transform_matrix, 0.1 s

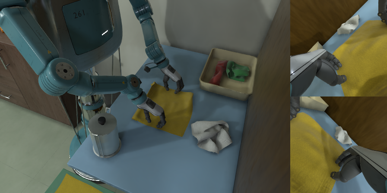R 425 16 816, 2 0 -100, 97 26 2, 30, tips 15 24 124, 21 69 125, 4 69 125. L 366 239 817, 2 0 -100, -97 -26 -2, 29, tips 15 -25 124, 21 -69 125, 4 -69 125. Base. Camera 791 -495 1582, -45 55 -70, 77 63 0
right matrix: -0.258 0.966 0.017 0.425 0.966 0.258 0.002 0.016 -0.002 0.017 -1.000 0.816; gripper: 0.030; thumb: 0.015 0.024 0.124; index: 0.021 0.069 0.125; middle: 0.004 0.069 0.125
left matrix: 0.257 -0.966 0.019 0.366 -0.966 -0.257 0.000 0.239 0.005 -0.019 -1.000 0.817; gripper: 0.029; thumb: 0.015 -0.025 0.124; index: 0.021 -0.069 0.125; middle: 0.004 -0.069 0.125
base: 0.000 0.000 0.000

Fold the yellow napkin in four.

right matrix: -0.258 0.966 0.017 0.425 0.966 0.258 0.002 0.016 -0.002 0.017 -1.000 0.815
left matrix: 0.257 -0.966 0.019 0.366 -0.966 -0.257 0.000 0.239 0.005 -0.019 -1.000 0.815; gripper: 0.030
